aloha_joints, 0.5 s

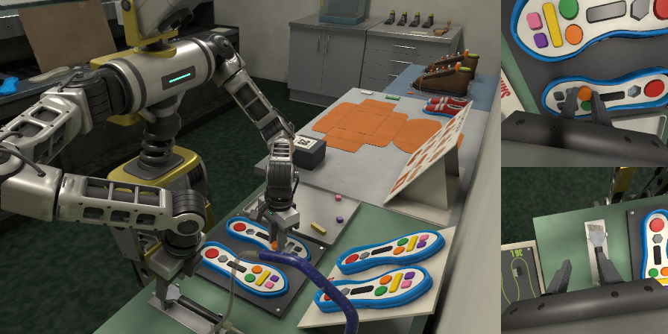R joints 91 66 -112 112 -86 83 -140, 326 -306 926, -29 -3 -96, -8 100 0, 50. L joints 42 8 -63 86 41 -100 129, 400 -3 843, 0 0 -100, -92 39 0, 24. Torso joints 478. Base. Camera 756 -665 1512, -47 72 -51, 84 55 -1
[0.736, 0.134, -1.098, 1.510, 0.715, -1.745, 2.260, 0.22, 1.587, 1.143, -1.958, 1.950, -1.507, 1.451, -2.439, 0.45, 0.478, 0.000, 0.000, 0.000]

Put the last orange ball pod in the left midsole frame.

[0.728, 0.133, -1.101, 1.496, 0.706, -1.731, 2.261, 0.36, 1.587, 1.143, -1.958, 1.950, -1.507, 1.451, -2.439, 0.45, 0.478, 0.000, 0.000, 0.000]
